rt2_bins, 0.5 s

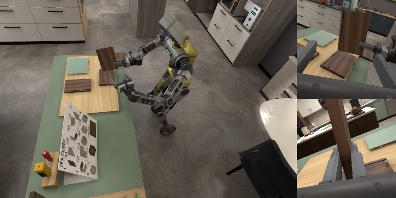R 549 -103 1030, 100 -8 3, -8 -98 -19, 16. L 574 197 1136, 25 -97 -7, -97 -25 0, 100. Base. Camera 737 1092 2019, -27 -58 -77, -95 30 11

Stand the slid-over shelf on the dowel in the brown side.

0 135 78 103 89 103 114 255 128 128 128 128 128 128 22 128 128 128
